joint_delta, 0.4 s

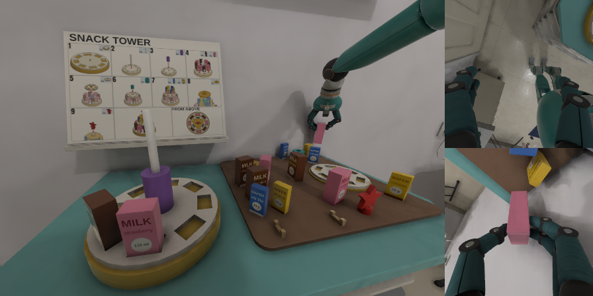R joints 94 93 -113 59 96 -49 -36, 466 -771 154, 22 -46 -86, 89 45 -1, 25, tips 0 -21 144, 12 21 146, -12 21 146. L joints 93 103 -52 126 -60 101 -38, 312 325 323, 0 0 -100, 0 -100 0, 126, tips 0 75 145, 12 -74 147, -12 -74 147. Torso joints 469. Base. Head -35 18. Camera 184 -53 264, 78 -54 -31, -57 -82 0

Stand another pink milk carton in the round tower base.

R599576532691369385621485t500513496i500489497m500489497 B500500500 E501500
